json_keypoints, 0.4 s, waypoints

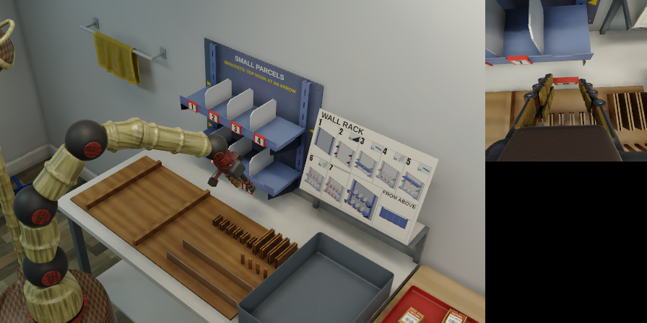R 730 132 174, 48 21 -85, 41 -91 0, 49. Camera 93 -1260 1425, 33 73 -60, 91 -41 1
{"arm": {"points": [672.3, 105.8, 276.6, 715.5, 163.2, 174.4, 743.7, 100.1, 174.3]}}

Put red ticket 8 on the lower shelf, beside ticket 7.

{"arm": {"points": [716.0, 130.7, 275.0, 762.3, 183.7, 173.5, 786.2, 130.6, 173.4]}}
